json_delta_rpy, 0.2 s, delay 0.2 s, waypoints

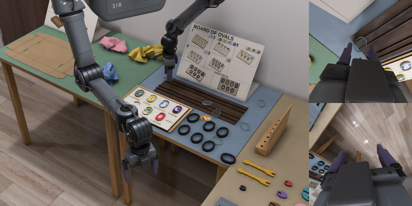R 537 -183 247, 0 0 -100, 0 -100 0, 94. L -208 305 44, -1 0 -100, 96 -27 -1, 49. Base. Camera 1437 -554 1361, -70 33 -63, 43 90 0

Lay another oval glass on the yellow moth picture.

{"right": {"position": {"x": 0.1, "y": 0.0, "z": 0.1}}, "left": {"position": {"x": 0.0, "y": 0.0, "z": -12.0}, "rotation": {"roll": 0.0, "pitch": 0.0, "yaw": -5.2}}}
